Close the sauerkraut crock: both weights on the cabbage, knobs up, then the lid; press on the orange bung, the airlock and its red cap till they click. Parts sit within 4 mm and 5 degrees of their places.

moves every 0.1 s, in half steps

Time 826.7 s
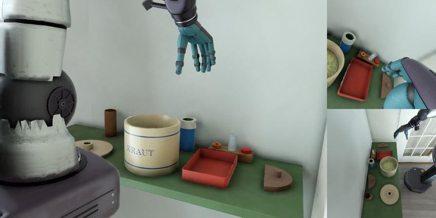C514 R520522452500600500558500582096t515488623i521606624m504606625r487607622l472604602e459439360

R500502497
B505502500
B516506500
B532513500
B545518500
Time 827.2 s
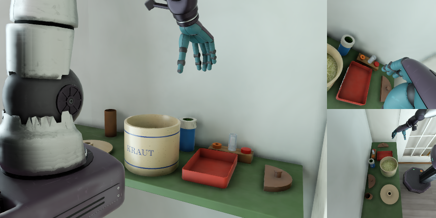C514 R522521459500600500558500582096t515488623i521606624m504606625r487607622l472604602e460439366

B551520500
B549519500
B540516500
B526510500
hold
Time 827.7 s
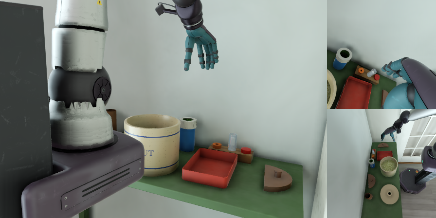C514 R527522483500600499558500582096t515488623i521606624m504606625r487607622l472604602e466439389

hold
hold
hold
hold
R501502502
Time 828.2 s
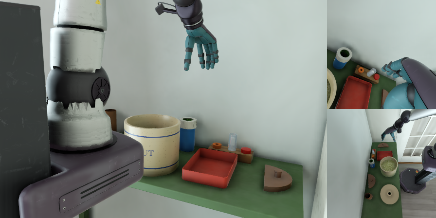C514 R527522481500600500558500582096t515488623i521606624m504606625r487607622l472604602e466439389

hold
hold
hold
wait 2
Rr500497501
Ri501500500m501500500r500476499l501488505
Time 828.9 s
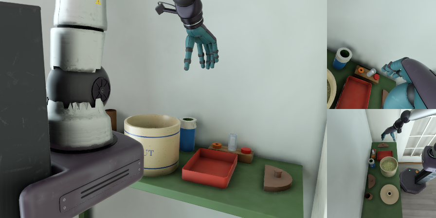C514 R527522481500600500558500582096t515488623i521606624m504606625r487605622l472604602e466439389

Ri502500500m502500500r501442481l505457504
Ri502500500r502440455l507437480
Rr502462451l505450456
Rl503478458
Rr501499489
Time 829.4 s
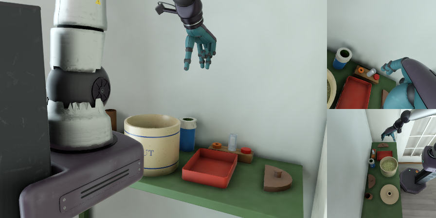C514 R527522481500600500558500582096t515488623i523606624m506606625r489540573l478537568e466439389

Rr501500497
R505506496t500508501i501489501m500492500r501501495l500501496
R520520493500506500500t500512501i501485501m500488500
R542540490500510500500t500513501i500487500m500488500
R568564487500518500500t500512500i500489500m500488500
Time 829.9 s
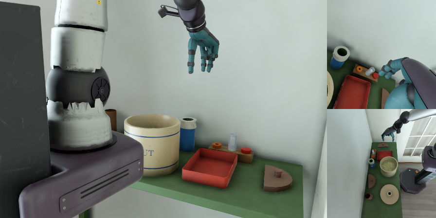C514 R531525481500600500560500580077t515501624i524590625m506594625r491540566l479539560e467439391

R586584484500522500500t500513500i500488500m500488500
R599596480500526500500t500513500i500487500m500488500
R604600479502526499500t500512500i500488500m501488500
R605600478502528499500t500510500i500495500m501489500
R605600478502528499500t500502500i500496500m500495500
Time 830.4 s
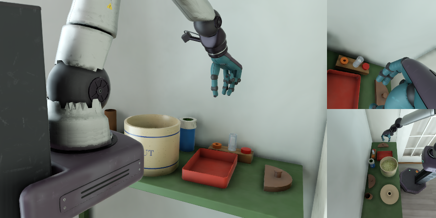C514 R550544478500600500573500568042t515518624i524574625m507575625r491540566l479539560e478443404

R605602478502528499500t500502500m500496500
R605604478500526500500m500499500l500500499
R605604478500528500500t501512498i499494499m500493498r500500498l500500498
R604604479502528499500t500502500i500499500m500499500r499500500l501500500
R601604479500528497500i500501500
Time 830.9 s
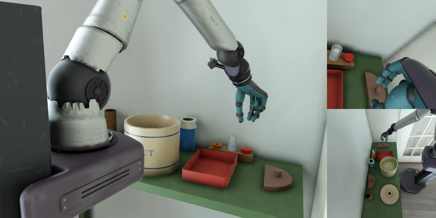C514 R571564474499600500585501553032t516524624i523570625m506571625r490540566l479539559e493453419

R601604479500528497500r500500501l500500501
R601606479502526499500
R596606480502526499500
R594606480502526499500
R582600482500524500500
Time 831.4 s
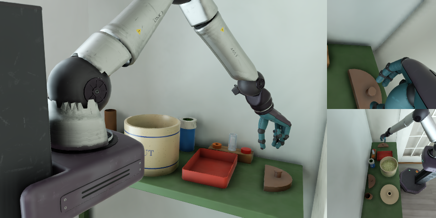C514 R591585471499600500593501537037t515520624i524572625m507573625r490540566l478539560e508470431

R563586488499520498500
R542564490499516498500
R520538496
R507518496502504499500
hold
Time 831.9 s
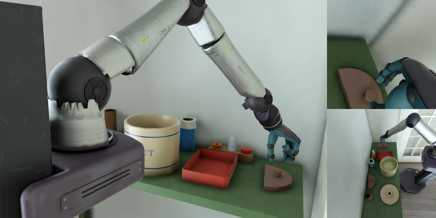C514 R598595470500600500596500529037t515520624i524572625m507573625r490540566l478539560e514482437

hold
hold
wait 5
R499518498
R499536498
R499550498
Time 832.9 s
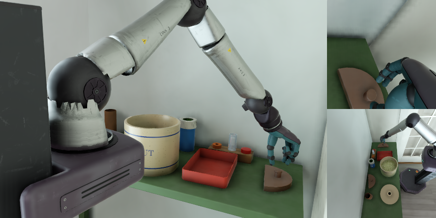C514 R598597470500600500596500529037t515520624i524572625m507573625r490540566l478539560e515483437

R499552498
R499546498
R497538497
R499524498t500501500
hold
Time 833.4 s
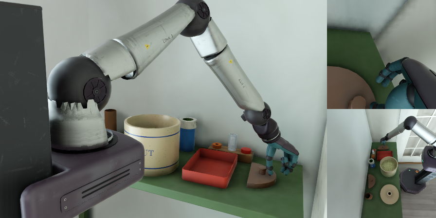C514 R598605470500600500596500529038t515520624i524572625m507573625r490540566l478539560e517489439

hold
R499502498
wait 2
R499480498500504500500
R497458500500508500500
R483446504500512500500
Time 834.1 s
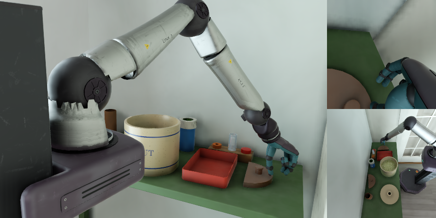C514 R598604470500600500596500527037t515521624i524572625m507573625r490540566l478539560e516488440

R464454510500512500500
R439474521
R423494527
R429518525
R449536518
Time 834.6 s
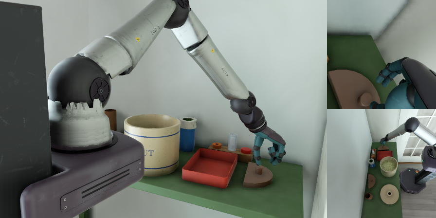C514 R587599474500600500598500522037t515521624i524572625m507573625r490540566l478539560e503483446

R472546508
R489546502
R496532498
R499518498
hold
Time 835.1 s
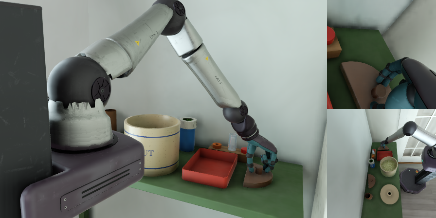C514 R584606475500600500598500522037t515521624i524572625m507573625r490540566l478539560e503488450

hold
hold
Rt500506500i500495500m500494500
Rt500512500i500489500m500488500
R500502497t500512500i500489500m500488500
Rt500504500i500496500m500498500
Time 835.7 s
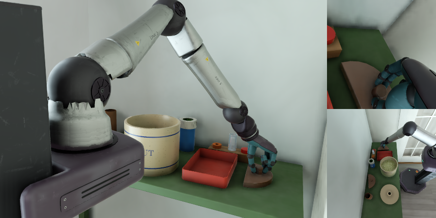C514 R584606475500600500598500522018t515530625i524563625m507563626r490540566l478539560e503488450

Rt501505498i500498499m500498498r500500499l501500499
Rt501513495i499496498m499494497r500500497l501500497
Rt502517494i499493497m499492496
Rt501512496i499495498m500494498r500500497l501500497
R502498499t501512497i499494499r500500497l501500497
R502486499
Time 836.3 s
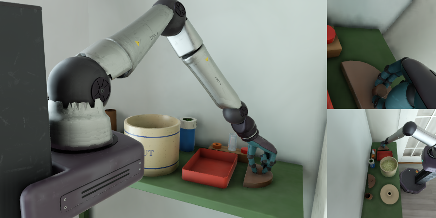C514 R584606475500600500597500522015t515532623i524562624m506562624r490540563l479539556e503488450

R500470500r500500497l500500498
R497436500t501514496i499494498m499493498r500500497l500500498
R491404502t501516495i499492497m499492497l500500498
R481374506t501517494i498491497m499491496r499501497l500501498
R465364509t501518494
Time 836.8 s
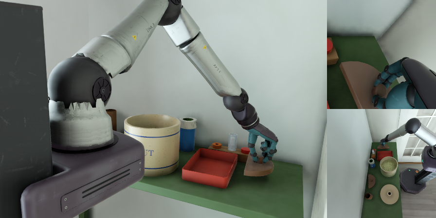C514 R584597475500600500598500522014t515533624i524562625m506562625r491540559l479539553e498480447

R449362515t501519494i498489497m500489496
R433370521500498500500t501519493r500501499l500501499
R419388525500486500500
R413406528500470500500
R410426527498458501500r500502499l500501499
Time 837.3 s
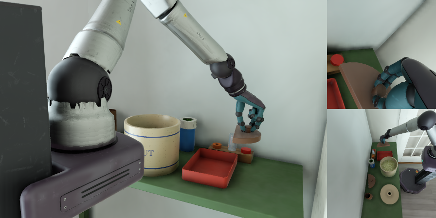C514 R570570480500600500596500528014t515533624i524562625m506561625r490541557l478541551e481464440

R414440526498452501500
R413452528500450500500
R413460528501448502500
R410468527501448502500
R409472529501448502500
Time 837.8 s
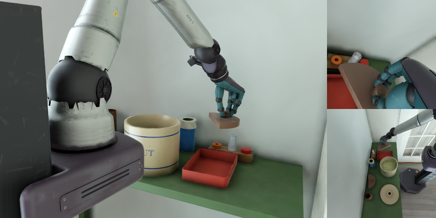C514 R553560485500600500581500559014t515533624i524562625m506561625r490543556l478542550e479452425

R409476529500448500500
R407480530500448500500
R407484530500448500500
R407486530501448502500
R407490530501450502500
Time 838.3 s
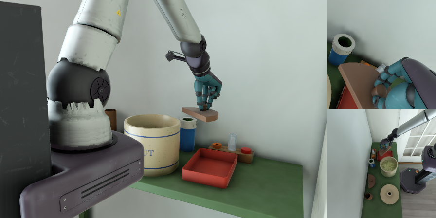C514 R534557492500600499555500583014t515533624i524562625m506561625r490543556l478542550e483447413

R406492529501450502500
R404496530501450502500
R404498530501448502500
R406500529501448502500
R406502529501448502500
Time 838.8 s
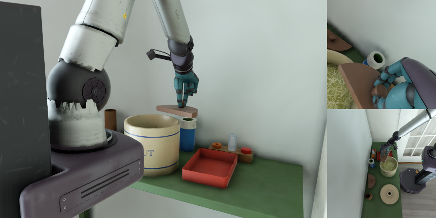C514 R515556498500600500523500597014t515533624i524562625m506561625r490543556l478542550e489447408

R406506529500448500500
R409508529500450500500
R422514525500456500500
R439518518501464502500
R462516511501476502500
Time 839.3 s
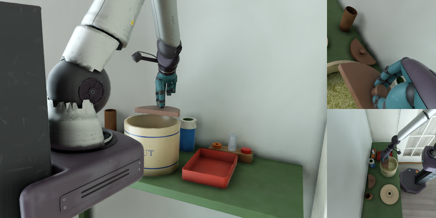C514 R498558503500600500490500600014t515533624i524562625m506561626r490543556l478542550e496450409

hold
hold
R497498497
hold
hold
hold
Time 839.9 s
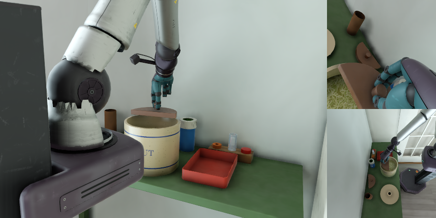C514 R496560504500600500485500599014t515533624i524562625m506561626r490543556l478542550e498451410

hold
R502498496
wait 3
R502506496502504506500m500489494
R505514496505506509500
R505530496
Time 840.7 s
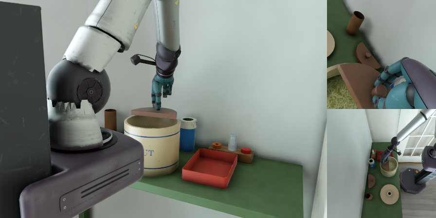C514 R496560504499600501486499599014t515533624i524562625m507561625r490543556l478542550e500452410

R504542499502504506500
R503556500
R501562502
R501562502
R502556499
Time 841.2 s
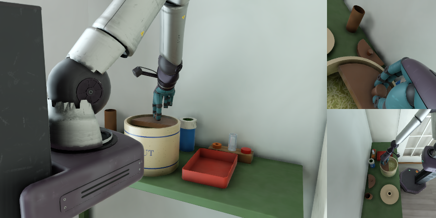C514 R497571505495600502488498599014t514532624i524561625m507561625r490543556l478542550e507458414

R500544497
R499534496
hold
Rt502519494m499489495
R500504497
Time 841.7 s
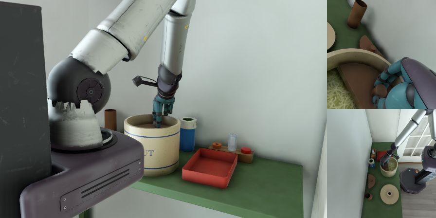C514 R497578505496600502488497599014t514532624i524561625m507561625r490543556l478542550e510462417

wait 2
R500506497t502515496i499492498m499492497
R500504497t501505499i500497499m500497499
Rt500499500i500501500m500501500
R500502497t500497500i500504500m501503500
Rt500495500i499505500m500505500
R499496496t500489500i500511500m500512500r500498504l500498504
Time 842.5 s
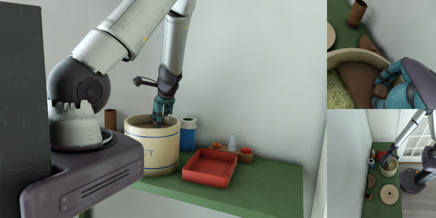C514 R497578505496600502488498599023t515528624i524566625m507565625r490543556l478542550e511462417

R499484496t500491500i500509500m500509500l500499503
R500470497i500505500r500498507l501498506
R500454500t500499500m500505501r500500504l501499503
R498442501m500502501r500500504l500500502
R493434517m500500501l500500502
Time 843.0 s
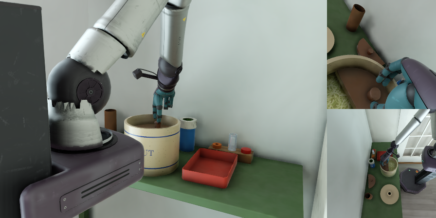C514 R497570505496600502488497599038t514521624i524573625m507574626r490541563l478540556e507459415

R486434539m500499500r500500502
R475446575499498498500r500500502
R464462602499496498500l500500502
R457478622499496496500r500499501
R454492630
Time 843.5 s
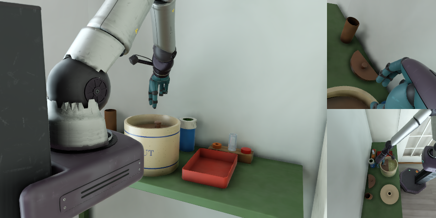C514 R492562519496600501487498599037t514521624i524573625m507573625r490541566l478539559e497457422

R454506630500496497500
R455522629
R459546620500496497500
R462568612
R468592594500498497500
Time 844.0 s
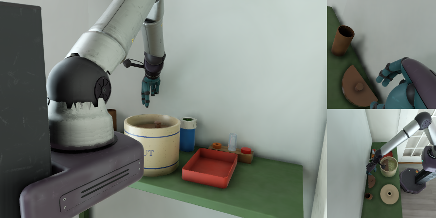C514 R482568547498600500484500599037t514521624i524573625m507573625r490540566l478540559e489469443

R473608576500498497500
R483620551500498497500
R488618532503496497500
R495604515
R497582505502498499500
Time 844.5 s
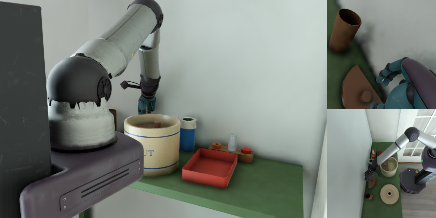C514 R479590557500600500482500598037t514521624i524573625m507573625r490540566l478540559e487487457

R501552502
hold
R500510497
R500502497
hold
hold
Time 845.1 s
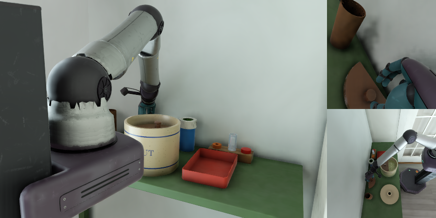C514 R479595557500600500482500598037t514521624i524573625m507573625r490540566l478540559e488492459

R502518499
R502534499
R502548499
R500552497
R500544497
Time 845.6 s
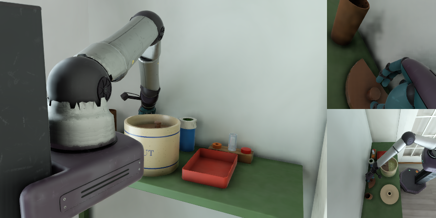C514 R479601557500600500482500598037t514521624i524573625m507573625r490540566l478540559e488496460

R500536497
R500522497
hold
hold
hold
Rt501506500i500494500m500494500
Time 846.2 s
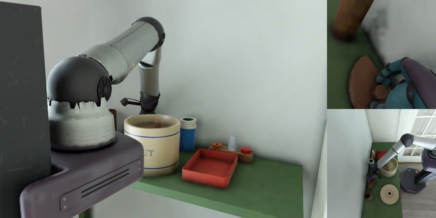C514 R479606557500600500482500598037t514521624i524573625m507573625r490540566l478540559e489499461

R500502497t501512500i500488500m500488500
R502502499t500512500i500488500m500488500
Rt500504500i500498500m500498500
Rt500506498i499497499m500498498r500500499l501500499
Rt501514496i499494498m499494497r500500497l501500498
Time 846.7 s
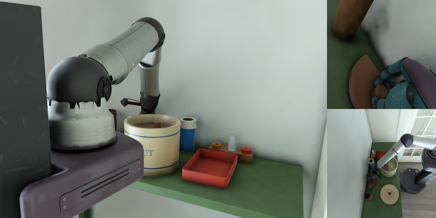C514 R479606557500600500482500598017t515531624i523562625m507563625r490540565l479540559e489500461

Rt502521493i499490497m499490496l501500497
Rr500500497
R500498497t502521493i498489497m500491497r500500497l501500498
R500486497r500500497l500500498
R500468497r500500497l500500498
R500436497500502500500i498489496r500500497l500500498
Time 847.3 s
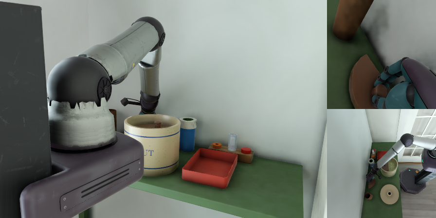C514 R479605557500600500482500598014t515533624i524561626m506562625r490540560l479540555e489499461

R500404494502504499500
R501376489500506500500t501519493r500501498l500501498
R501362480500506500500
R504358470500506500500e472398450
R504360459500506500500r499501499l500501499e473396441
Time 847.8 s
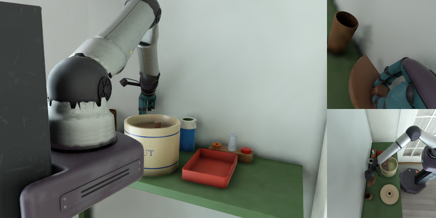C514 R479583555500600500485500599014t515533624i524561626m506562625r491541558l479541552e485482454

R506366442500506500500e475396432
R510376426500508500500
R513394405500508500500r500501499l500501499
R514412388500508500500
R515438373500508500500
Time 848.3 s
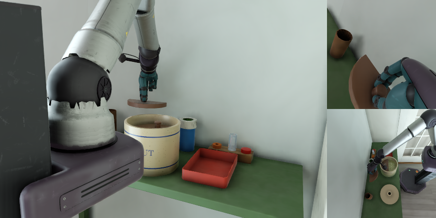C514 R481560540500600501490499600014t515533624i524561626m506562625r490542556l478542551e482461438

R516460362
R516482357498506501500
R516496354498506501500
R516506354498508501500
R516510354499508498500
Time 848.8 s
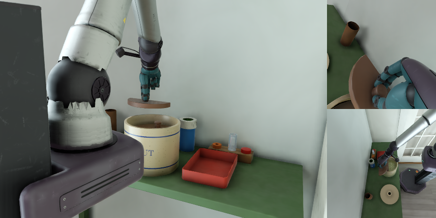C514 R484555513500600501495499600014t515533624i524561626m506562625r490542556l478542551e483448417

R516514357499506498500
R516516365499506498500
R514520390
R510520420498504501500
R505514454
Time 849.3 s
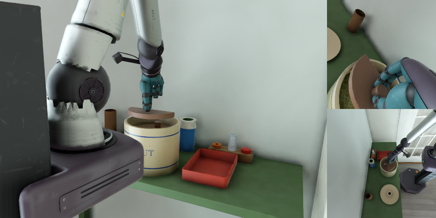C514 R488559489500600500499500600014t515533624i524561626m506562625r490542556l478542551e485444401

hold
hold
R499500496
hold
Rt502519493m499490495r500501500
R500502497503502497500
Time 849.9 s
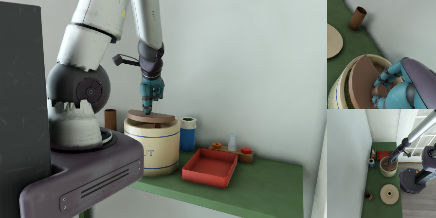C514 R488560486500600500500500600014t515533624i524561626m506562625r490542556l478542551e486444399

R500508494508504493500
R499520493509504492500
R498536491
R498550491
R498560491
